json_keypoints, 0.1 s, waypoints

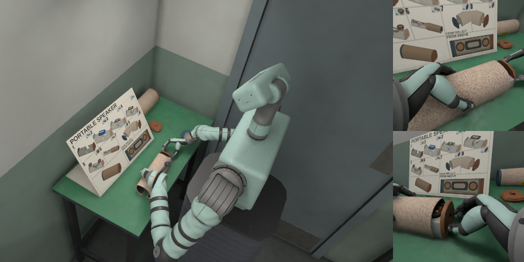R 352 -133 30, 4 79 -61, 100 -5 0, 26, tips 12 20 105, 18 58 106, 3 59 106. L 348 10 42, -13 -63 -77, -98 -4 20, 62, tips 13 -2 105, 17 -76 106, 3 -78 105. Base. Camera -11 800 1263, 18 -67 -72, -89 -43 18
{"right": {"points": [347.7, -227.9, 103.7, 329.2, -132.1, 30.3, 374.8, -134.1, 30.3], "thumb": [12.3, 20.3, 104.7], "index": [18.0, 58.3, 105.5], "middle": [3.2, 58.6, 105.5]}, "left": {"points": [363.6, 85.2, 134.1, 308.1, 8.3, 50.0, 388.3, 11.9, 33.6], "thumb": [12.9, -2.5, 104.7], "index": [16.9, -76.4, 105.6], "middle": [3.4, -77.5, 105.4]}, "base": [0.0, 0.0, 0.000]}

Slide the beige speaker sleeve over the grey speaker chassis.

{"right": {"points": [346.2, -210.3, 104.5, 327.3, -115.0, 30.3, 373.6, -117.1, 30.3], "thumb": [14.1, 20.2, 105.3], "index": [17.5, 58.1, 105.6], "middle": [3.2, 58.0, 105.5]}, "left": {"points": [364.5, 70.0, 134.0, 315.7, -6.4, 48.5, 382.0, -3.8, 35.1], "thumb": [15.9, -30.0, 101.7], "index": [16.9, -58.4, 104.6], "middle": [3.3, -67.1, 104.3]}, "base": [0.8, 0.3, 0.001]}
